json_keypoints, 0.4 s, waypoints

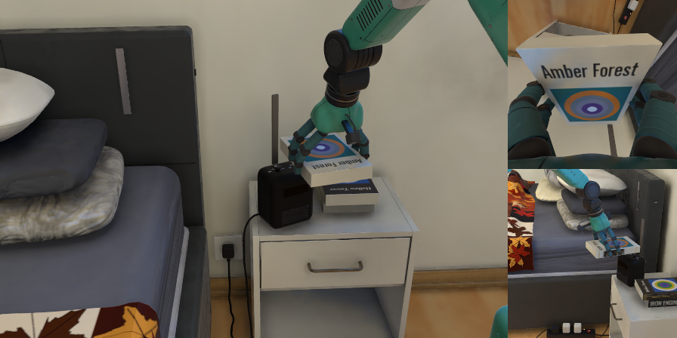R 265 -591 213, 7 -34 -94, 98 22 0, 120, tips 18 -70 146, 18 66 147, -18 66 147, -18 -68 146. Camera 440 347 638, -3 -90 -43, -100 4 -1
{"arm": {"points": [256.6, -549.9, 325.9, 197.0, -606.0, 213.7, 333.2, -575.7, 213.0], "thumb": [18.4, -69.9, 146.2], "index": [18.4, 65.6, 146.9], "middle": [-18.4, 65.7, 147.0], "ring": [-18.4, -68.2, 146.2]}}

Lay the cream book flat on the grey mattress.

{"arm": {"points": [326.5, -459.9, 335.2, 303.3, -531.2, 222.7, 400.4, -453.2, 222.2], "thumb": [18.4, -44.5, 151.0], "index": [18.4, 13.4, 145.4], "middle": [-18.4, 13.4, 145.8], "ring": [-18.4, -13.3, 145.8]}}
